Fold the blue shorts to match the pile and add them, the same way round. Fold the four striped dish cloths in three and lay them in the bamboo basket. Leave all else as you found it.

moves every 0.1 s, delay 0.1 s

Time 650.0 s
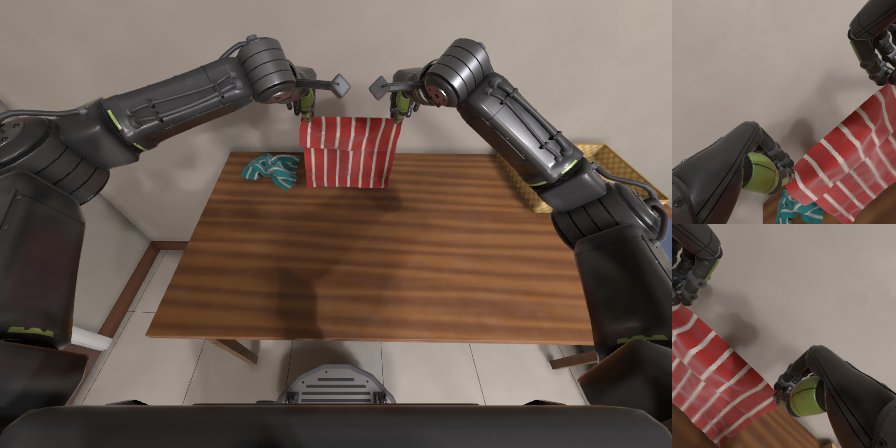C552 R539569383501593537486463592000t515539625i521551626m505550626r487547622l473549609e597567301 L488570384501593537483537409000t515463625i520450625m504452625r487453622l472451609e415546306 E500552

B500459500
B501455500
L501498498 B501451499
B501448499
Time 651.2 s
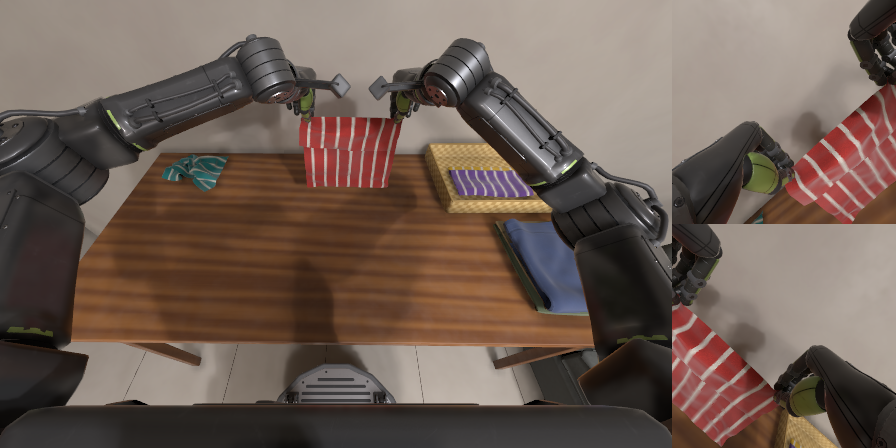C552 R539569383501593538486463592000t515539625i521551626m505550626r487547622l473549609e594567301 L488569384501593537483537409000t515463625i520450625m504452625r487453622l472451609e413546306 E500552

B501431499
B501431499
B501430499
B501431500
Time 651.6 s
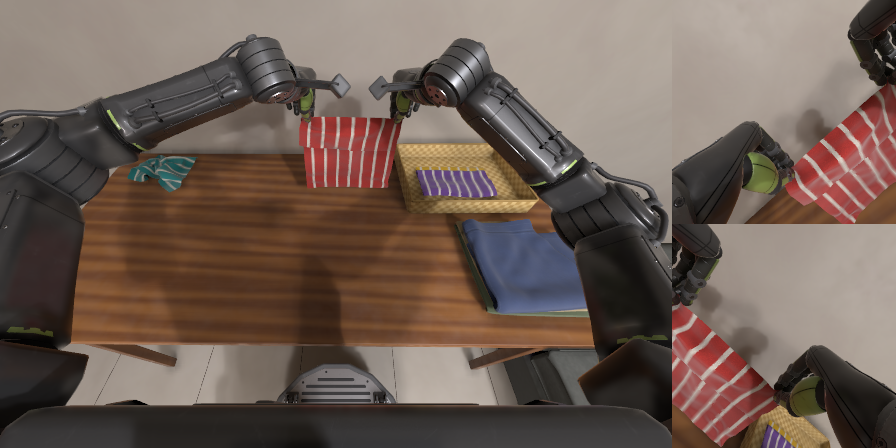C552 R539569383501593538486463592000t515539625i521551626m505550626r487547622l473549609e594567301 L488569384501593537483537409000t515463625i520450625m504452625r487453622l472451609e413546306 E500552

B501432500
B501434499
B501435499
B501436499
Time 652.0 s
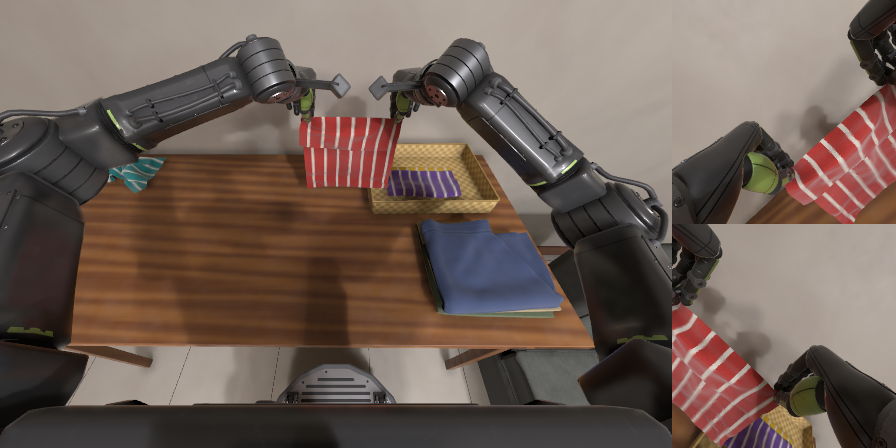C552 R539569383500593538486463592000t515539625i521551626m505550626r487547622l473549609e594567301 L488569384501593537483537409000t515463625i520450625m504452625r487453622l472451609e413546306 E500552

B501439500
B501441500
B501444500
B501447499
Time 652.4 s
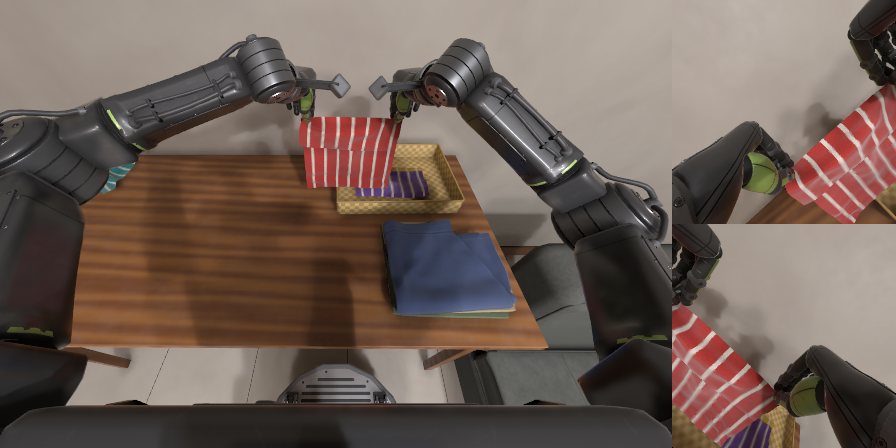C552 R539569383500593538486463592000t515539625i521551626m505550626r487547622l473549609e595567301 L488569384501593537483537409000t515463625i520450625m504452625r487453622l472451609e413546306 E500552

B501451499
B501455499
B501459500
B501463500
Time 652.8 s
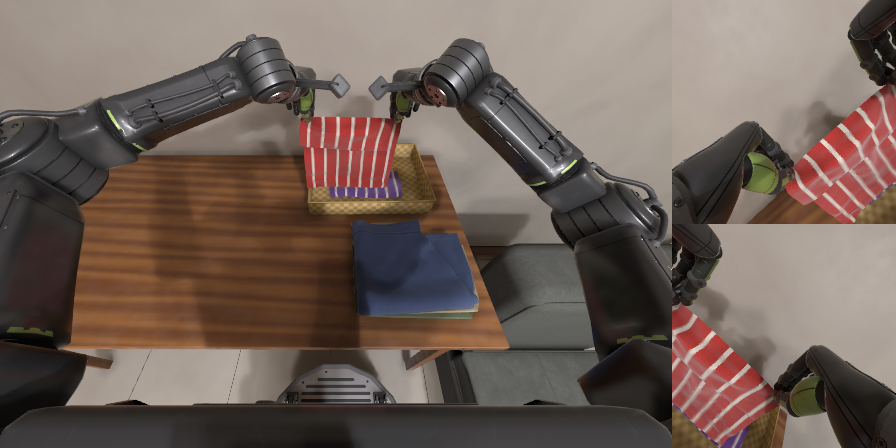C552 R538570383500593537486463592000t515539625i521551626m505550626r487547622l473549609e595567301 L488569384501593537483537409000t515463625i520450625m504452625r487453622l472451609e414546306 E500552

B501467500
B500471500
B500476500
B500480500
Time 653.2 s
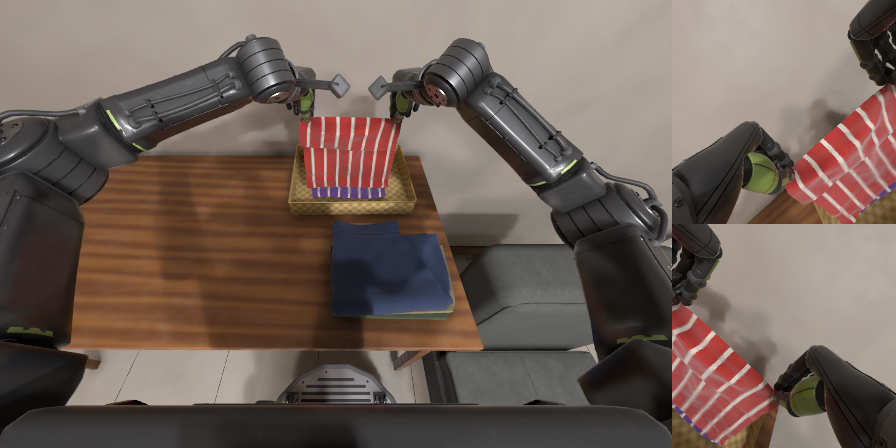C552 R538570383500593537486463592000t515539625i521551626m505550626r487547622l473549609e596567301 L488570384501593537483537409000t515463625i520450625m504452625r487453622l472451609e415546306 E500552

B500485499
B500491500
B500496500
hold
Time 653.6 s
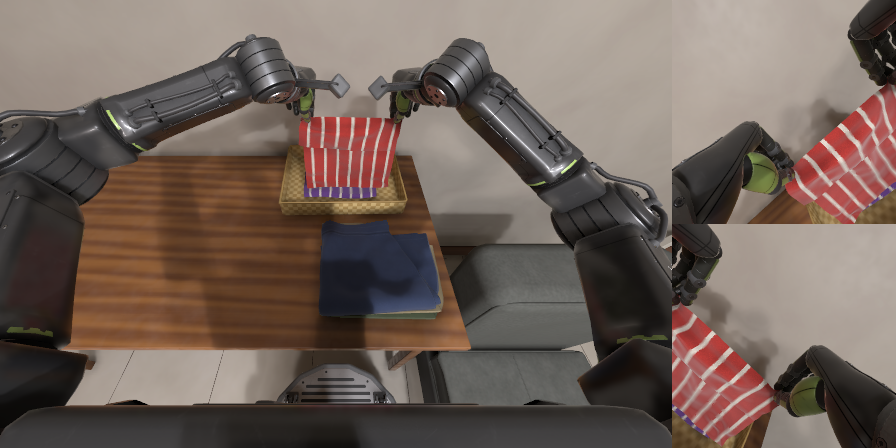C552 R538570383500593538486463592000t515539625i521551626m505550626r487547622l473549609e597567301 L488569384501593537483537409000t515463625i520450625m504452625r487453622l472451609e415546306 E500552

hold
hold
hold
hold
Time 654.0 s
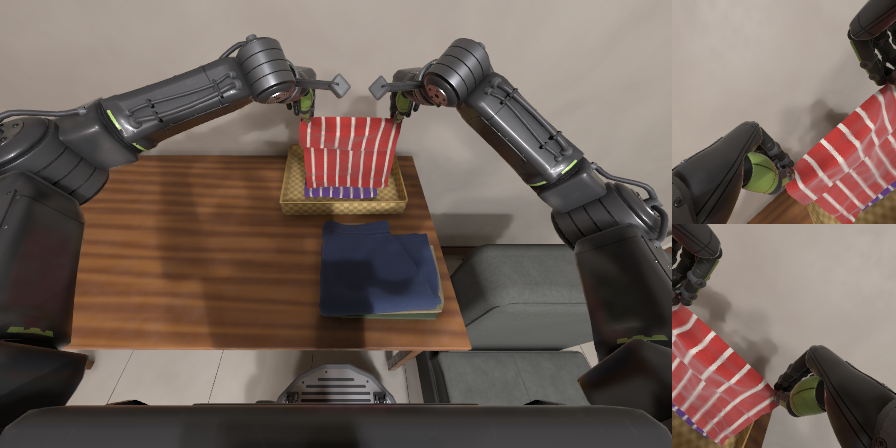C552 R539569383501593538486463592000t515539625i521551626m505550626r487547622l473549609e598567301 L488569384501593537483537409000t515463625i520450625m504452625r487453622l472451609e417546306 E500552

hold
hold
R498501500 L498501500
R496504502501500500500 L496504502501500500500
R494510506502500500500 L494510505502500500500
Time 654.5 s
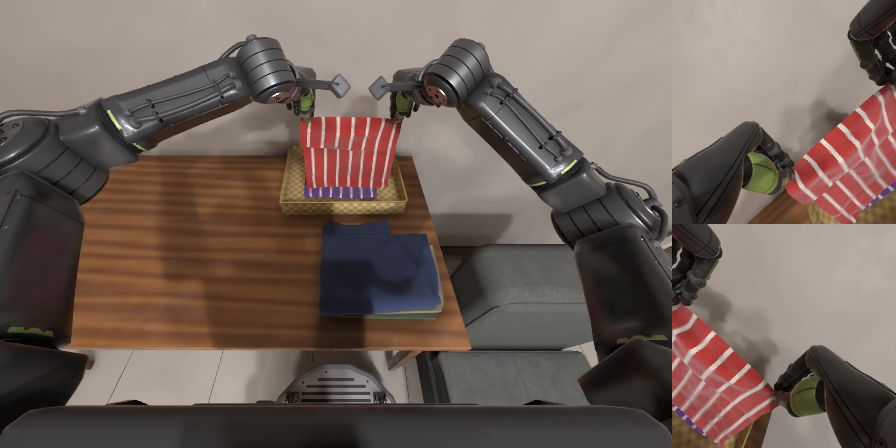C552 R538570383501593538486463592000t515539625i521551626m505550626r487547622l473549609e598567301 L488570384501593537483537409000t515463625i520450625m504452625r487453622l472451609e416546306 E500552

R492514508503499500500 L493514507502499500500
R492516510503499500500 L492516509503499500500
R493516511503500500500 L493516511503499500500
R495517511503500500500 L495517511503500500500
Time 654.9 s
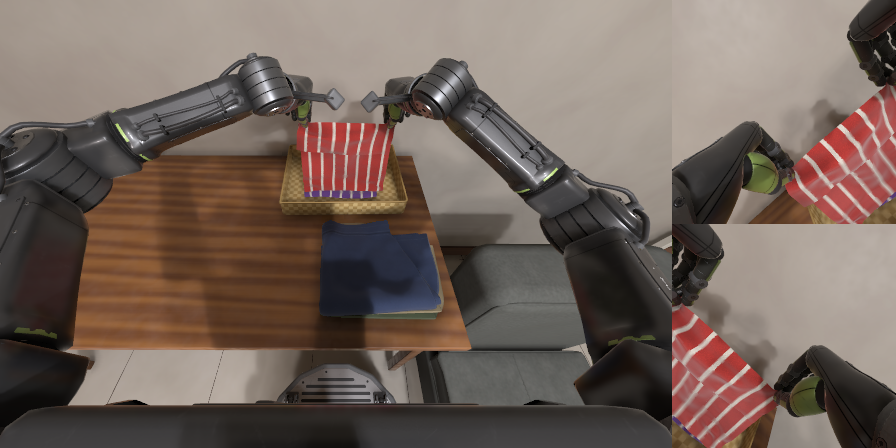C552 R536575387500591541485460590000t515539625i521551626m505550626r487547622l473549609e596570301 L485575388500591540484540410000t515463625i520450625m504452625r487453622l472451609e415550306 E500552

R496517511 L497517511503500500500
R498517512502500500500 L498518512503500500500
R499516513503500500500 L499517513503500500500
R499516514503500500500 L499515514503500500500
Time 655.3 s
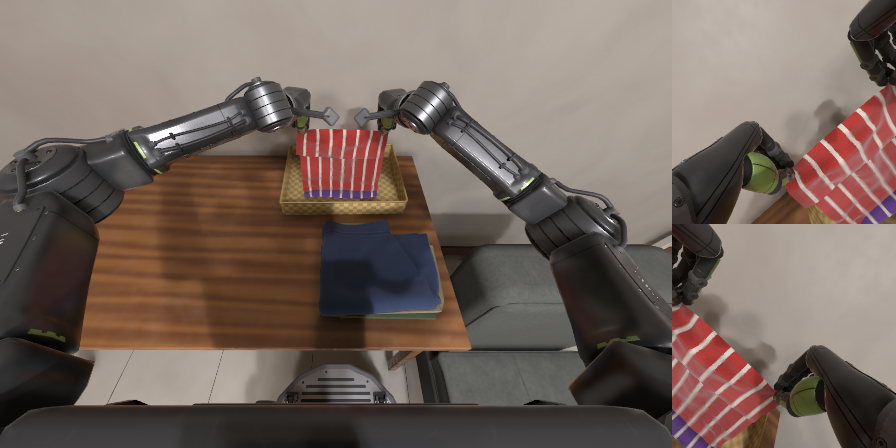C552 R534583393500590543485457589000t515539625i521551626m505550626r487547622l473549609e593574302 L484583393500590544484543411000t515463625i520450625m504452625r487453622l472451609e416556306 E500552

R499514515503500500500 L499513515503500500500e508505503
R500512516503500500500 L500512516e511505504
R500512517503500500500 L500511517503500500500e511508503
R500513516503500500500 L500513516503500500500
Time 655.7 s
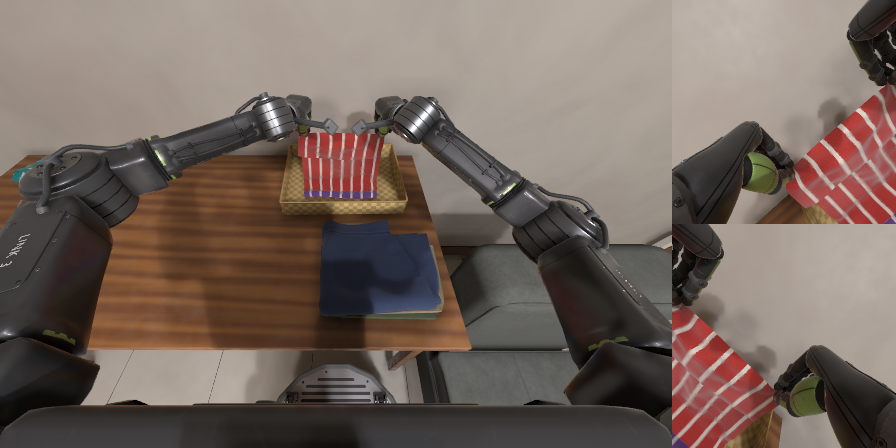C552 R534590400500588547485454587000t515539625i521551626m505550626r487547622l473549609e589577302 L483590401500588547484546413000t515463625i520450625m504452625r487453622l472451609e419559307 E500552

R500514515504500500500 L500514515503500500500
R501514515504500500500 L500514515504500500500
R500514514503500500500 L500515514504500500500
R500515514503500500500 L500515514503500500500
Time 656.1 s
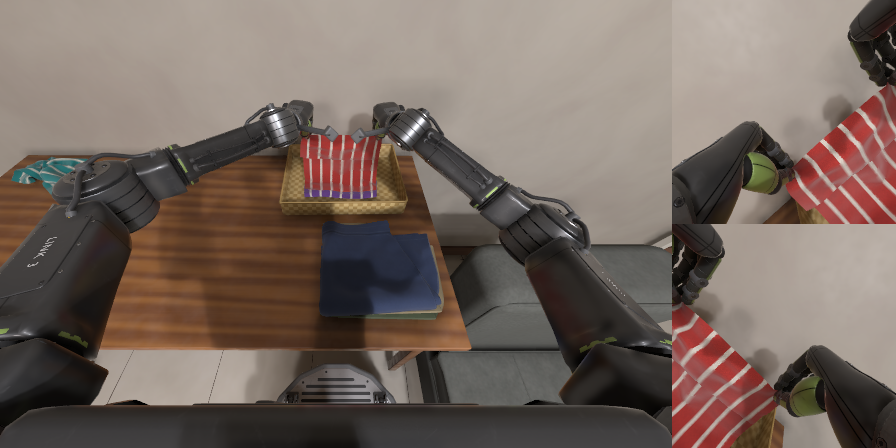C552 R534596408500586551485450585000t515539625i521551626m505550626r487547622l473549609e585580303 L483596408500586551484550415000t515463625i520450625m504452625r487453622l472451609e424563308 E500552

R500516514503500500500 L500516514503499499500
R500516514503500500500 L500515514503499499500
R500515514503500500500 L499516514503500500500
R500515514 L499515514
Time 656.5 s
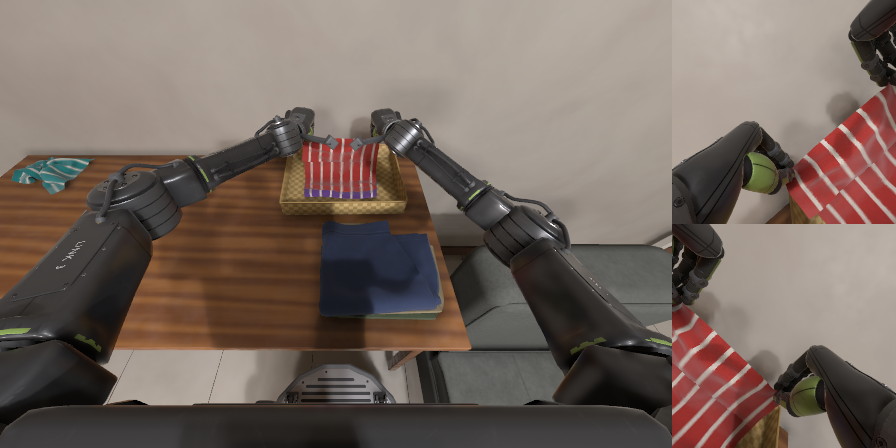C552 R534603415500584554484447583000t515539625i521551626m505550626r487547622l473549609e580582304 L484603415500584554485553417000t515463625i520450625m504452625r487453622l472451609e431568309 E500552

R500514514502500500500 L500515514502500500500
R500514513502500500500 L500514514502500500500
R500513512502500500500 L500513512502500500500
R500509508 L500509508
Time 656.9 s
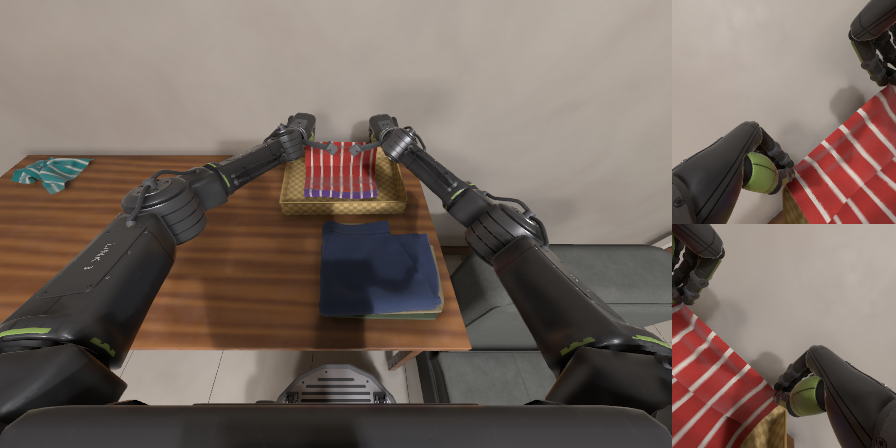C552 R534611422500583556484445582000t515539625i521551626m505550626r487547622l473549609e572582306 L483610422500583556484555418000t515463625i520450625m504452625r487453622l472451609e440572310 E500552

R500505504 L500505504
R500502501501500500500 L499501501
hold
hold
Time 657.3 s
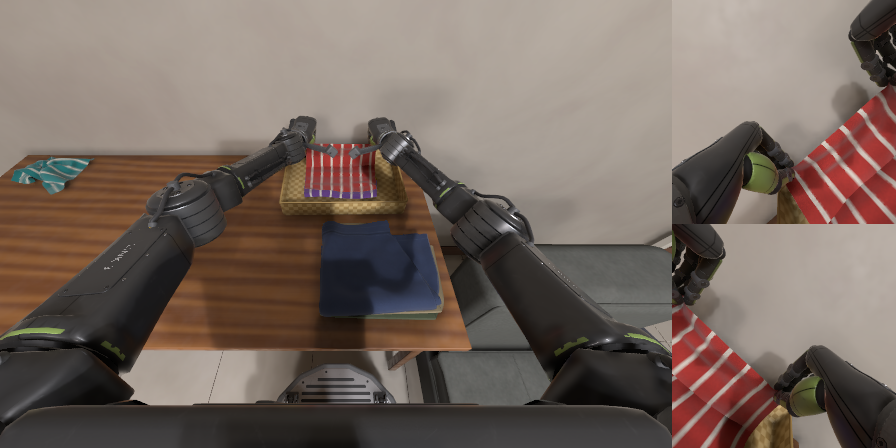C552 R534614425500582557484444581000t515539625i521551626m505550626r487547622l473549609e567581307 L484614425500582557484556419000t515463625i520450625m504452625r487453622l472451609e446573310 E500552

hold
L500499498
hold
hold
R500500496 L500500496501500500500
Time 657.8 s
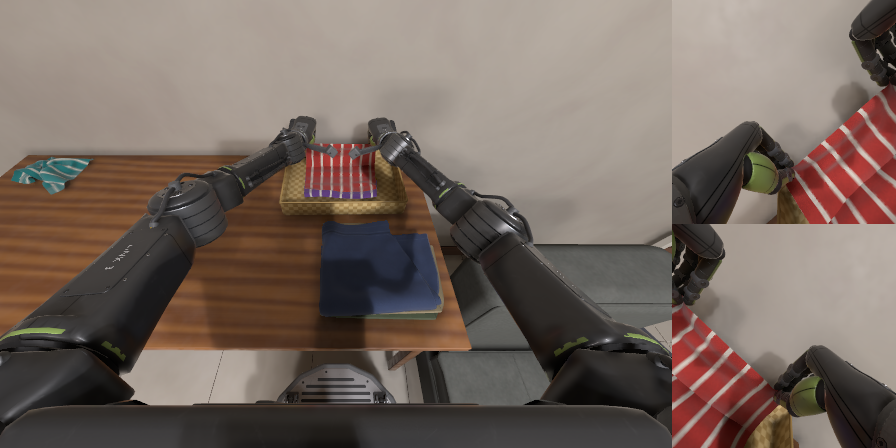C552 R534614425500582557484444581000t515539625i521551626m505550626r487547622l473549609e567581307 L483614425500582557484556419000t515463625i520450625m504452625r487453622l472451609e446573310 E500552

R500501494501501500500 L500502493
R500504490502501501500 L499505489502500500500
R499506486502500501500 L499506485502500500500e485508496
R500505482502500500500e514513491 L499506482502499500500e482508495
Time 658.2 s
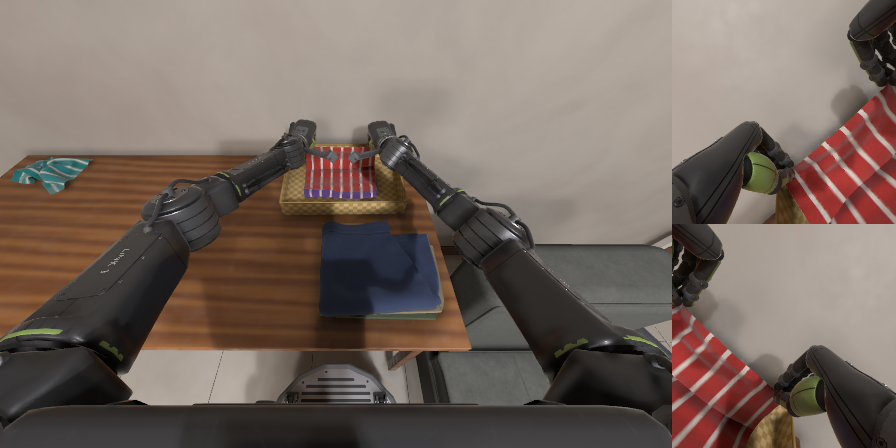C552 R534616422500581558485442580000t515539625i521551626m505550626r487547622l473549609e569584305 L483616422500581559484558420000t515463625i520450625m504452625r487453622l472451609e443575309 E500552

R499503481 L500503481
R500504480 L500504480
R500504481 L500503481
R500506482499500500500 L499507482499501500500
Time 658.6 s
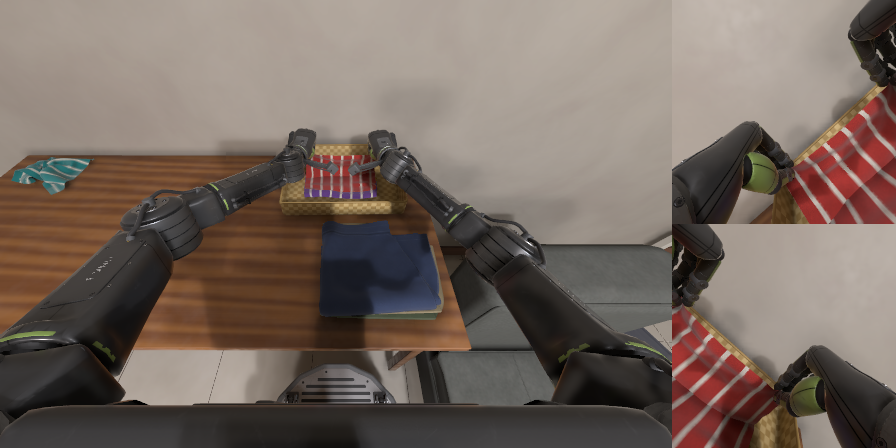C552 R533618415500580560485441579000t515539625i521551626m505550626r487547622l473549609e575591300 L483618415500580560485559421000t515463625i520450625m504452625r487453622l472451609e434579307 E500552

R500507483498500500500 L500507483498501500500
R500508484497500500500 L500508484497500500500
R500510484497500500500 L500509484497500500500
R499510485497500500500 L500510485497500500500
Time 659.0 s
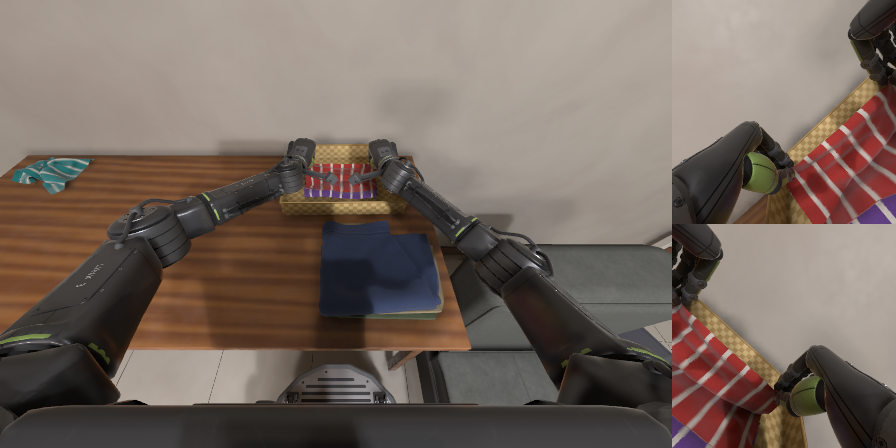C552 R533622408500582557485443581000t515539625i521551626m505550626r487547622l473549609e580595297 L483622408500582557484557419000t515463625i520450625m504452625r487453622l472451609e429581304 E500552

R500511486497500500500 L499512486496500500500
R500512488496500500500 L500513488496500500500
R500514489496500500500 L500513489496500500500
R499513490496500500500 L500513490496500500500e500501500
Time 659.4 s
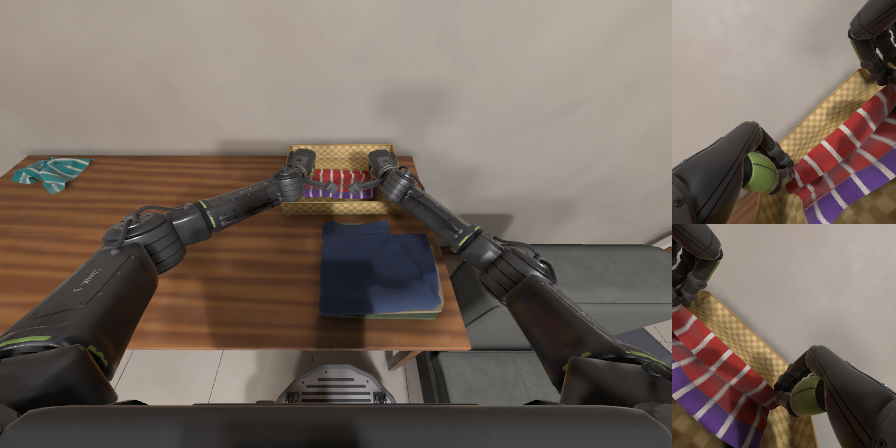C552 R533627402500585553485448584000t515539625i521551626m505550626r487547622l473549609e582597294 L483628402500585553484552416000t515463625i520450625m504452625r487453622l472451609e426584303 E500552

R500512491496500500500 L500513491497500500500
R500509494 L500509494498500500500
R500506496499500500500 L500506496498500500500
R500502497 L500502498
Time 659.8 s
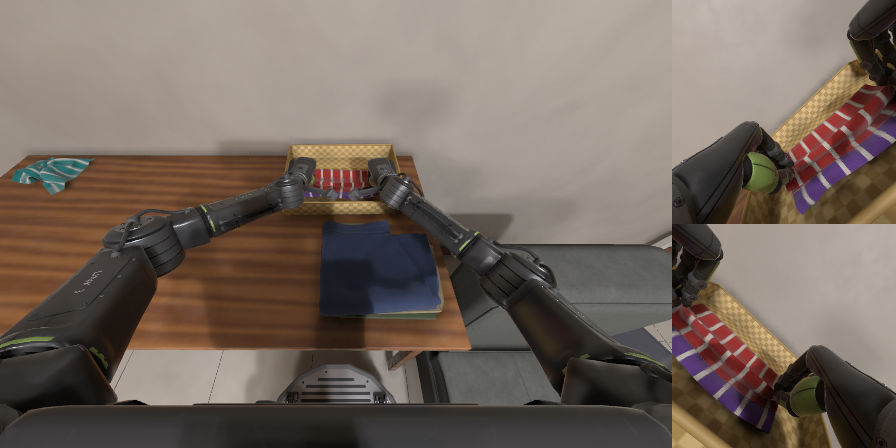C552 R533633399500587549485451586000t515539625i521551626m505550626r487547622l473549609e583599292 L483633399500587549485549414000t515463625i520450625m504452625r487453622l472451609e426585302 E500552

R500500498 L500500498
hold
hold
R500500497499499500500 L499501497
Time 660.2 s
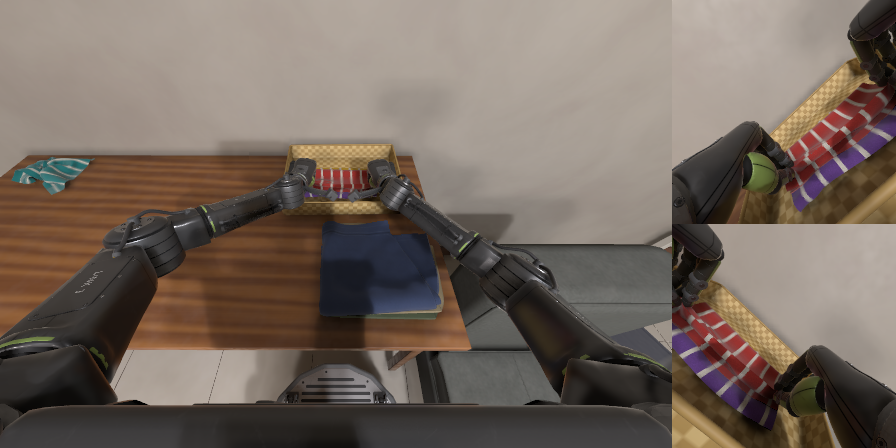C552 R533633399500587549485452586000t515539625i521551626m505550626r487547622l473549609e583599292 L483634399500587549484548414000t515463625i520450625m504452625r487453622l472451609e426585302 E500552

R500502495498499500500 L499502495499500500500
R500503494e503498500 L499503493
R500504493499500500500 L499503494499500500500
L500502496
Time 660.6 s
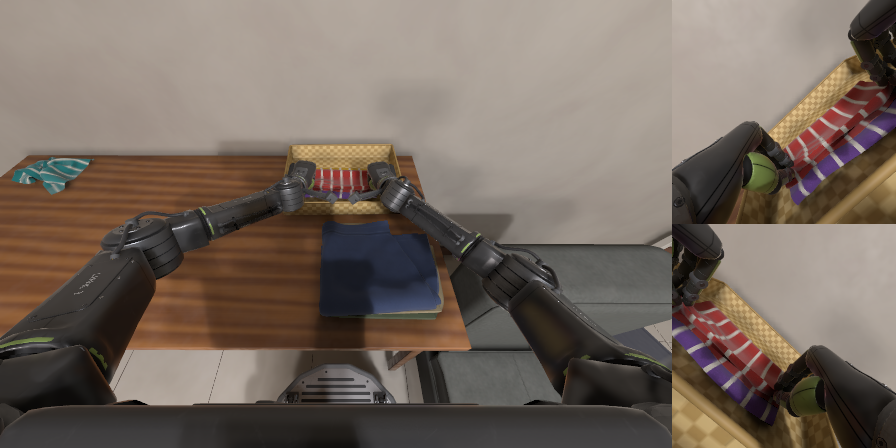C552 R533635397500588547485453587000t515539625i521551626m505550626r487547622l473549609e584599292 L483635397500588548484547413000t515463625i520450625m504452625r487453622l472451609e425585301 E500552

hold
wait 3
Rt502518493m500496497r500501500l499501500 Lt502481493
R500499498t502510496i500495498m500501499r500506500l499506501 L500499498t501488496i501503498m500498499r500495500l499495500
Rt501498499i500506500m500509500r500510500l499511501 Lt501500499i501490501m500489500r500487500l499488500
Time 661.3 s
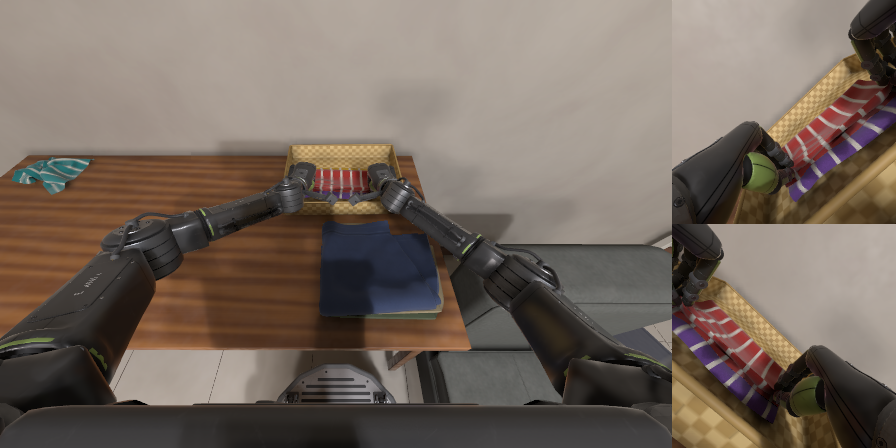C552 R533636397500588547485454587000t515539625i521551626m504550625r487547622l472549609e584599291 L483636397500588547484547413000t515463625i520450625m504452625r487453622l472451609e425586301 E500552

Rt500491500i500515501m500513500r500512500l501512500 L499499498t500507499i500491499m500487500r500485500l500486500
Rt500490500i500513499m500511500r501508499l500511500 Lt500509500i500488499m500487501r500489500
Ri500507499r500508500l501506499 Li500491500m500493501l501493500
Rl500504499 Lm500497500r500498500
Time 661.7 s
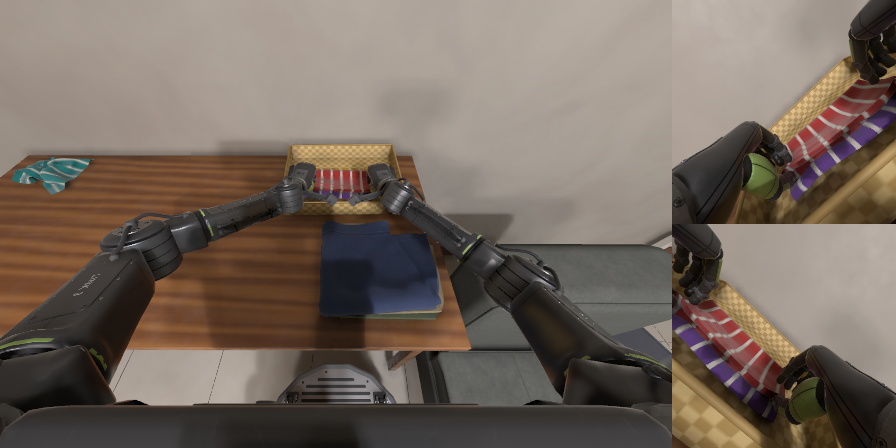C552 R533636396500588547485454587018t515531624i521564625m504563625r488560621l472564610e584599291 L483636396500588547484547413016t515469624i521439625m504437625r487437622l472436609e425586301 E500552

Ri500499500 Li500499500
Rl500501500
hold
R500499498t500501500 L500499498
hold
R500499498
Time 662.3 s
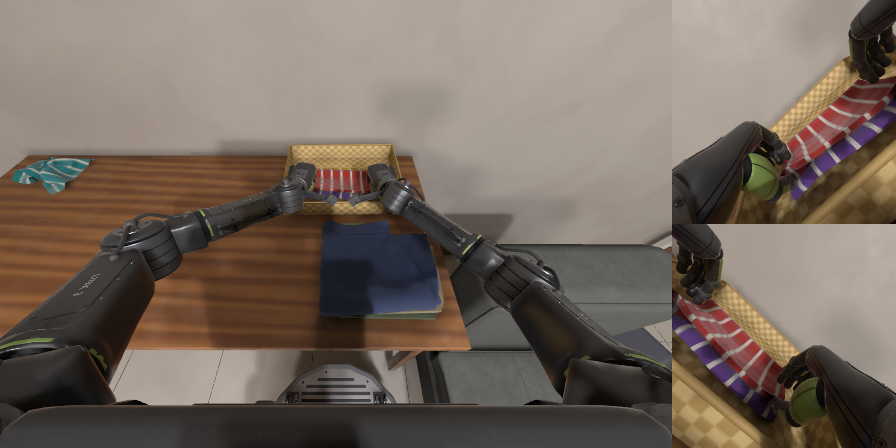C552 R533636396500588547485454587020t515529624i521564625m504564625r487564622l473566609e585600291 L483636396500588547484547413020t515471624i521436625m504436625r487436622l472433609e424586301 E500552

hold
R500498498 L500498498
R500495497 L500495497
R500492496 L499491495
R501487494 L500487494
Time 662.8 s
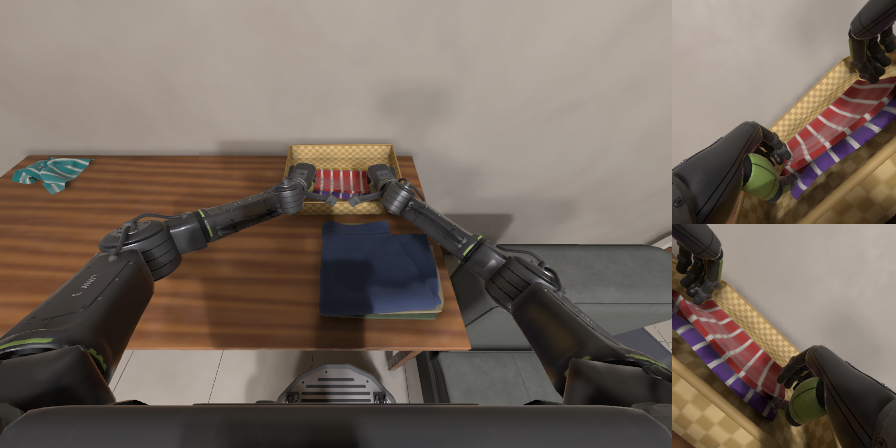C552 R533635396500588547485454587019t515530624i521564625m504564625r487564622l473566609e585600291 L483635396500588547484547413020t515471624i521436625m504436625r487436622l472433609e424586301 E500552

R500483492 L499484493
R500482491 L500481492
R500482492 L500482492e492489502
R500484494 L500485493
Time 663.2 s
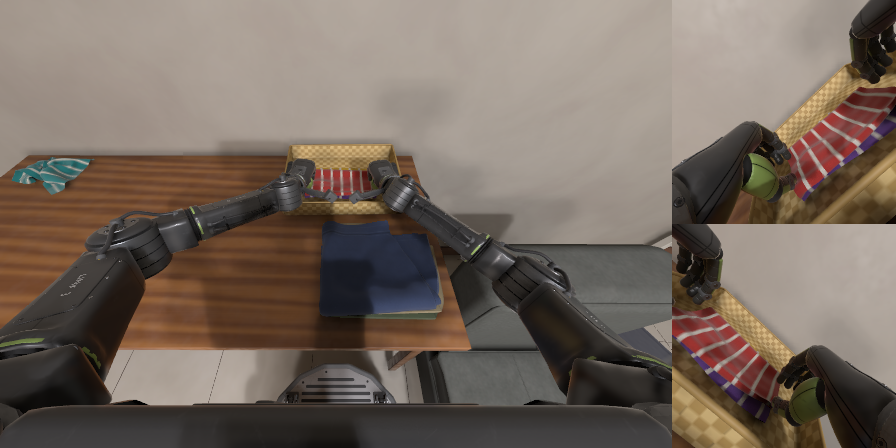C552 R534629393500588547485454587019t515530624i521564625m504564625r487564622l473566609e588599290 L483629393500588547484547413020t515471624i521436625m504436625r487436622l472433609e420584301 E500552

R499488495 L500489494
R500494497 L500494496
hold
hold
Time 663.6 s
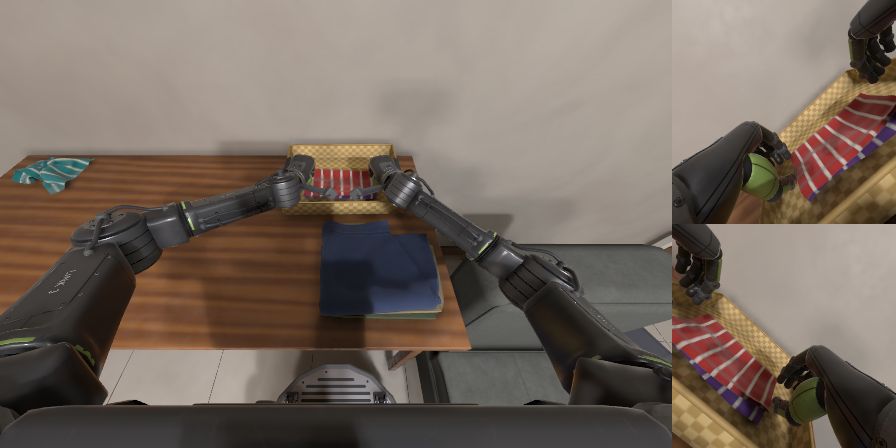C552 R533624391500588547485454587019t515530624i521564625m504564625r487564622l473566609e590597290 L483625391500588547485547413020t515471624i521436625m504436625r487436622l472433609e418581301 E500552

hold
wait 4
R502494497499499500500 L498494497500501500500
R503487495498499501500 L495488495499501499500
R506478490497498502500 L491479492498501497500
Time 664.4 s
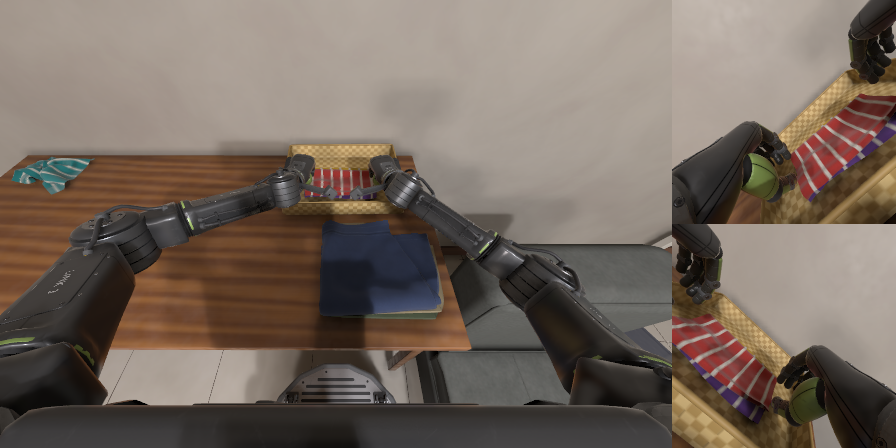C552 R534624391500589546484454588019t515530624i521564625m504564625r487564622l473566609e591597290 L483624391500588547484547413020t515471624i521436625m504436625r487436622l472433609e417580301 E500552

R508472486495497503500e520482501 L487473489498501496500
R511469485494497503500 L482473487498501496500
R513471484494497503500 L479476487498501497500
R514474484495497501500 L476481487499500498500
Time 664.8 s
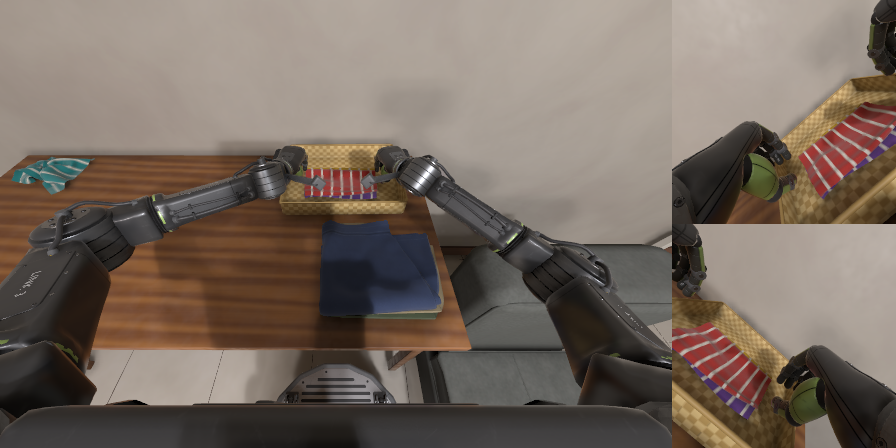C552 R537614386495591540483459590019t515530624i521564625m504564625r487564622l473566609e598590290 L478614387505589545485545412020t515471624i521436625m504436625r487436622l472433609e409575298 E500552

R516476484495496500500 L474484487
R517478484495496499500 L471486488501500500500e476489484
R519479484495497499500 L468487488502500500500e474487481
R520481484495497499500 L465490488
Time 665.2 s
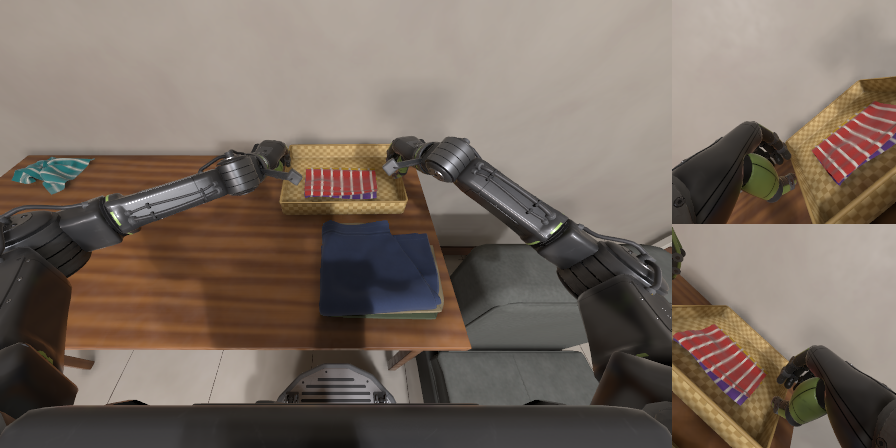C552 R544604379492594533478466591019t515530624i521564625m504564625r487564622l473566609e607583288 L466607381507589545486545412020t515471624i521436625m504436625r487436622l472433609e398571292 E500552

R521484485496497499500 L465493489501499500500
R516489488497498499500 L473496492
R511494492498498500500 L483498495
R505497497 L492499497
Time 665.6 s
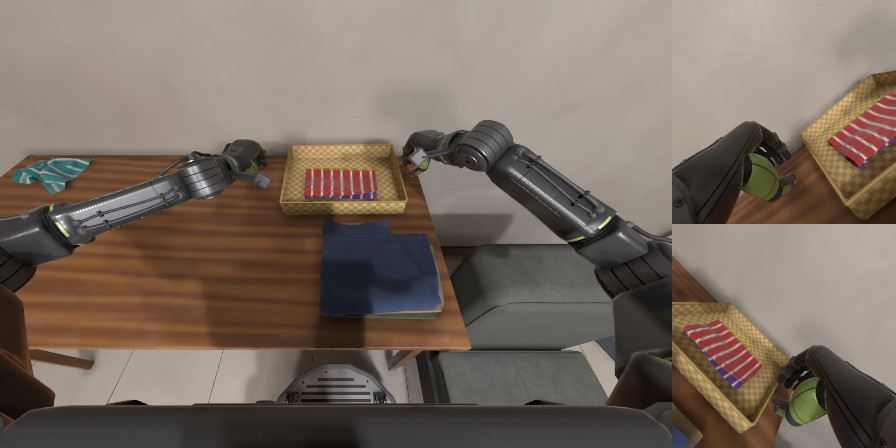C552 R552597373493596528474471592019t515530624i521564625m504564625r487564622l473566609e615578284 L453604378506588546487547413020t515471624i521436625m504436625r487436622l472433609e388567283 E500552

R502498499499500500500
hold
R500499499
L500499499
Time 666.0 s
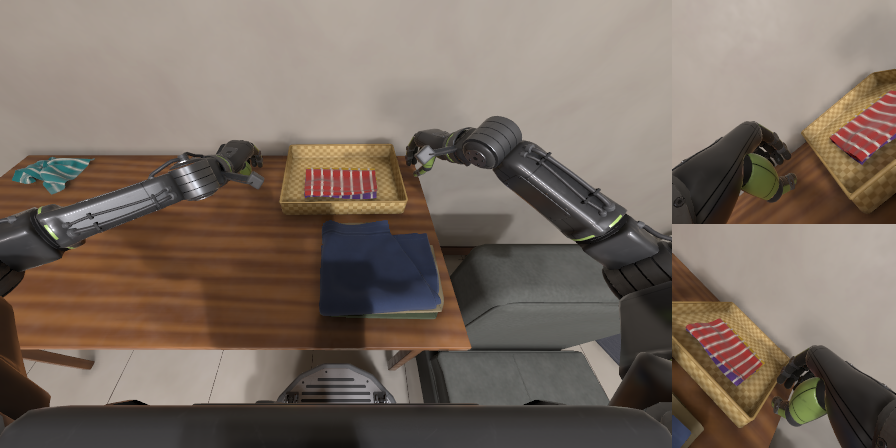C552 R553597372492596526474473593019t515530624i521564625m504564625r487564622l473566609e615577283 L450604377506588546487547413020t515471624i521436625m504436625r487436622l472433609e387567281 E500552

B500502500
B500507500
B500512500
B500517500
B500521500
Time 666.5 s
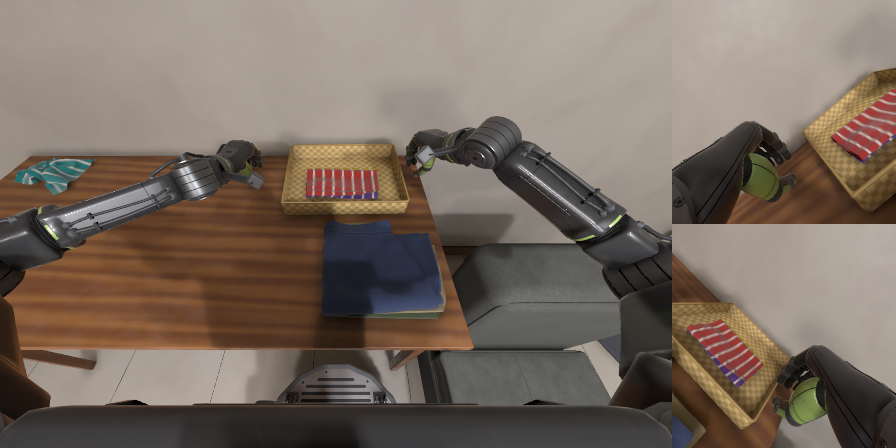C552 R553597372492596526474473593019t515530624i521564625m504564625r487564622l473566609e614577283 L450604377506588546486547413020t515471624i521436625m504436625r487436622l472433609e386567281 E500552

B500526499
B501531499
B501535499
B500539500
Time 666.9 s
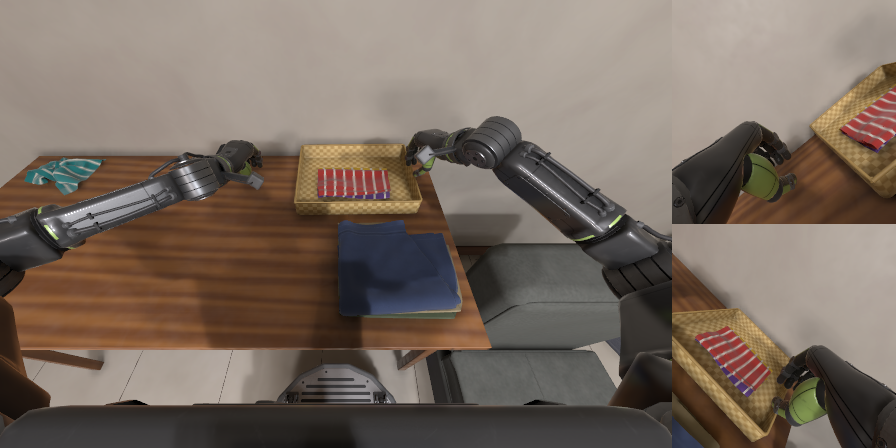C552 R553597372492596526474473593019t515530624i521564625m504564625r487564622l473566609e615577284 L450604377506588546487547413020t515471624i521436625m504436625r487436622l472433609e386567282 E500552

B500543500
B500547499
B500550499
B500553499
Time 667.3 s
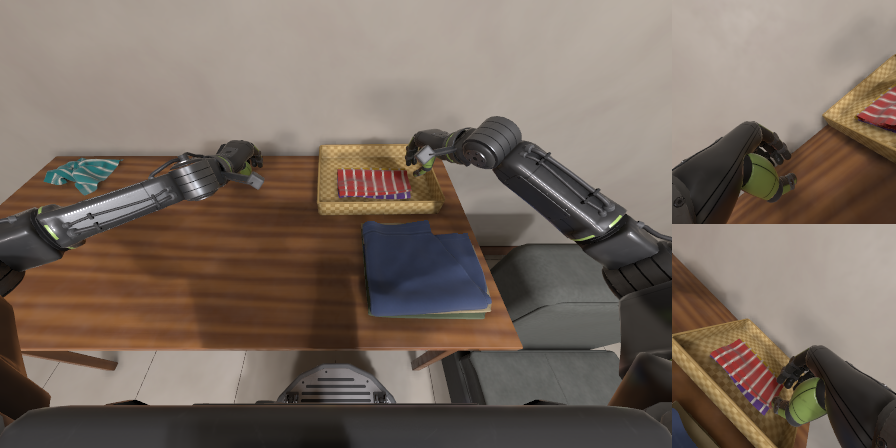C552 R553597372492596526474473593019t515530624i521564625m504564625r487564622l473566609e615577283 L450604377506588546487547413020t515471624i521436625m504436625r487436622l472433609e387567281 E500552

B501557499
B501560499
B501562499
B500564499
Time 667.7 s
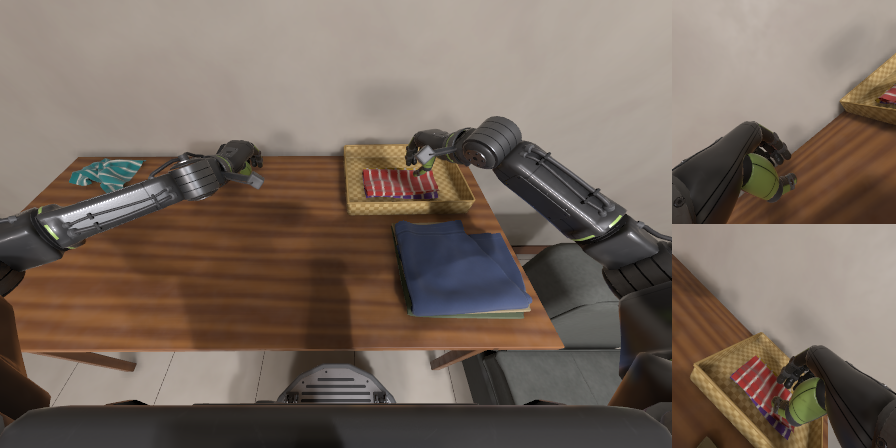C552 R553597372492596526474473593019t515530624i521564625m504564625r487564622l473566609e615577283 L450604377506588546487547413020t515471624i521436625m504436625r487436622l472433609e387567281 E500552

B500567499
B501568499
B501569499
B501570499
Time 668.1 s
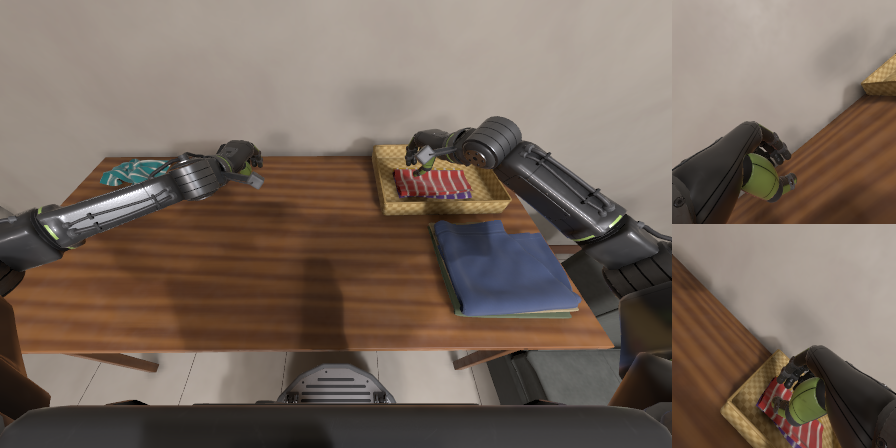C552 R553597372492596526474473593019t515530624i521564625m504564625r487564622l473566609e615577284 L450604377506588546487547413020t515471624i521436625m504436625r487436622l472433609e387567282 E500552

B500571499
B500570499
B501570499
B501570499
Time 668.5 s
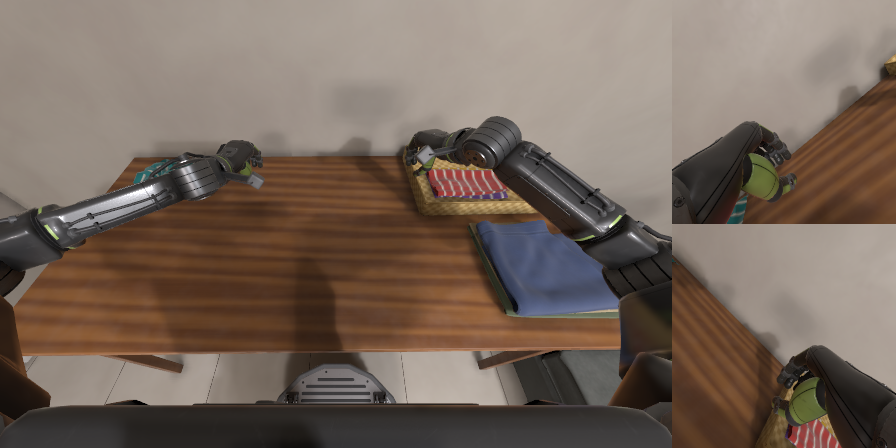C552 R553597372492596526474473593019t515530624i521564625m504564625r487564622l473566609e616577283 L451605377507588546487547413020t515471624i521436625m504436625r487436622l472433609e387567281 E500552

B501570499
B500568499
B500567499
B500565499
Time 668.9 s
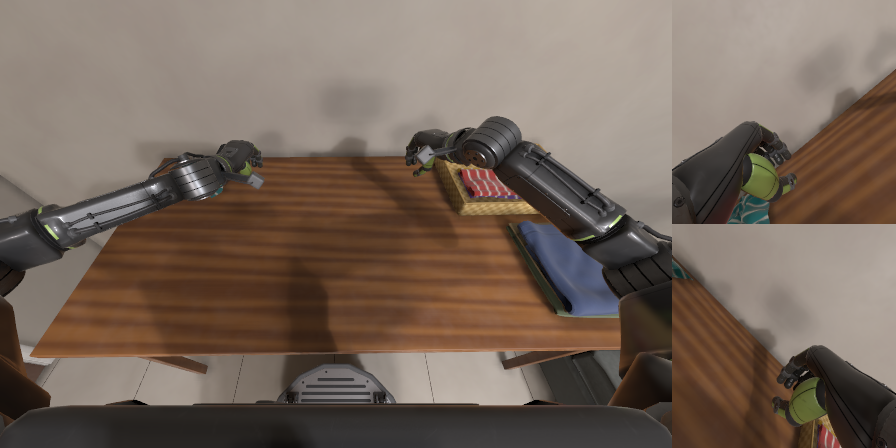C552 R553597372493596526474473593019t515530624i521564625m504564625r487564622l473566609e616577283 L451605377506588546487547413020t515471624i521436625m504436625r487436622l472433609e387567281 E500552

B501564499
B501561499
B501558499
B500555499
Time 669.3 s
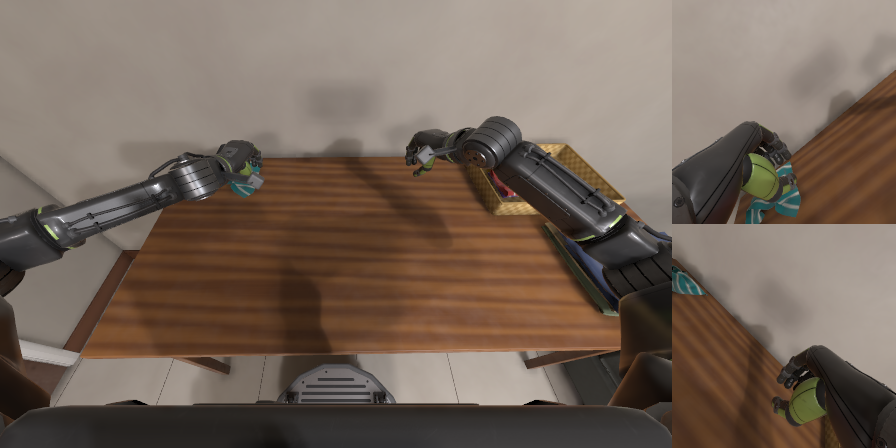C552 R553597372493596526474473593019t515530624i521564625m504564625r487564622l473566609e616577283 L451604377507588546487547413020t515471624i521436625m504436625r487436622l472433609e388567282 E500552

B500551499
B500548499
B501544500
B501541500
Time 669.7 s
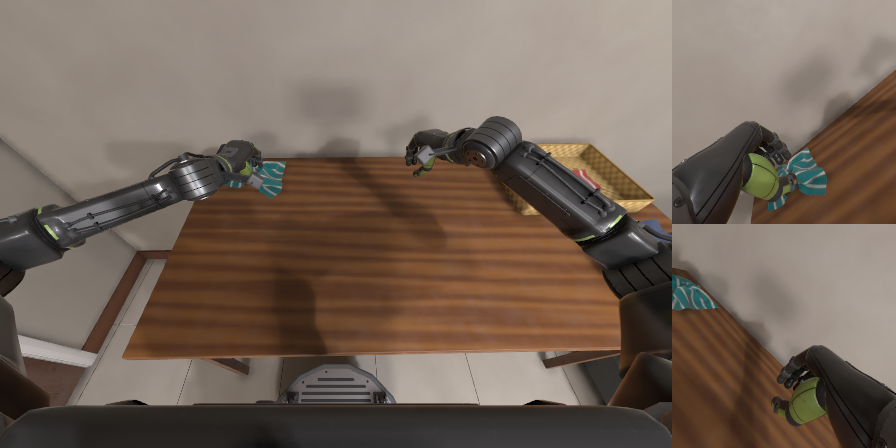C552 R553597372493596526474473593019t515530624i521564625m504564625r487564622l473566609e616577283 L451604377507588546487547413020t515471624i521436625m504436625r487436622l472433609e388567281 E500552

B500537499
B500533499
B500528500
B500523500
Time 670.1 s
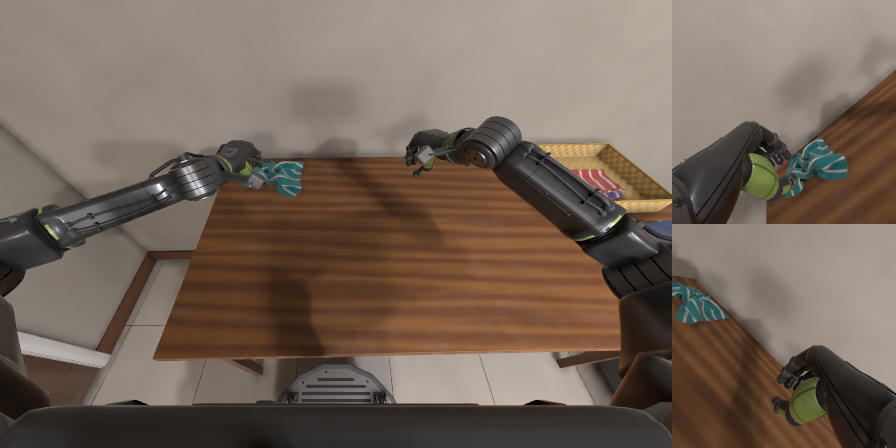C552 R553597372493596526474473593019t515530624i521564625m504564625r487564622l473566609e616577283 L451605377507588546487547413020t515471624i521436625m504436625r487436622l472433609e388567281 E500552

B500518499
B500513499
B500509500
hold
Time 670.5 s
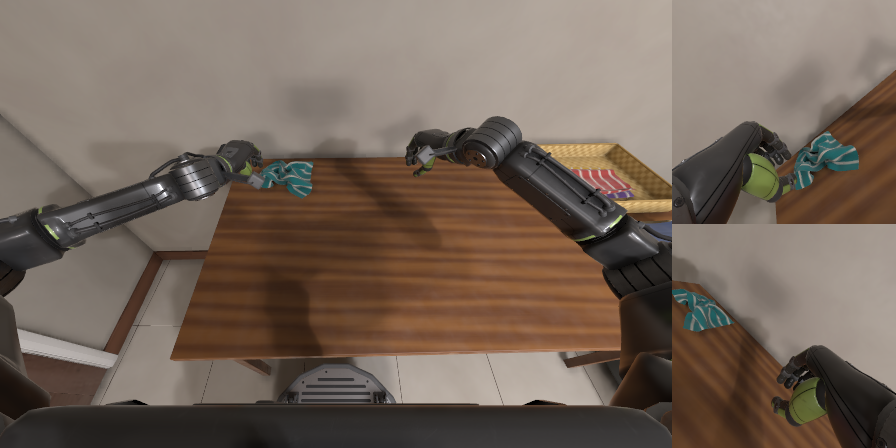C552 R554597372493596526474473593019t515530624i521564625m504564625r487564622l473566609e616577283 L451605377507588546487547413020t515471624i521436625m504436625r487436622l472433609e388567282 E500552

hold
hold
hold
hold
